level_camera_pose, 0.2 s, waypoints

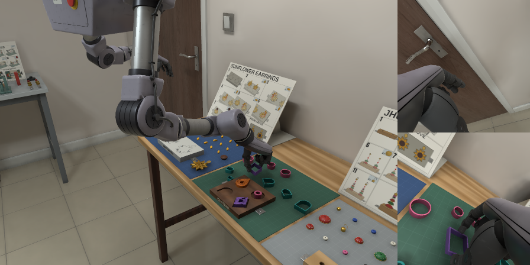R 184 572 888, 0 100 0, 93 0 38, 21, tips 15 22 125, 23 72 125, 5 43 70, -11 40 63, -27 38 57. L -209 455 1645, 0 100 0, -67 0 -74, 96, tips 15 12 123, 26 -105 124, 5 -106 125, -16 -106 122, -40 -102 103. Base. Camera 614, -1 44 90, 100 3 0
R546643472500600500593500538021t500500500i500500500m500500500r500500500l500500500 L448614661500600500433500426096t500500500i500500500m500500500r500500500l500500500 B500500500

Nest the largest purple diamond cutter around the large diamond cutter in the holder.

R543639465500600500597500522006t501505499i500496499m500500499r500500499l500501499
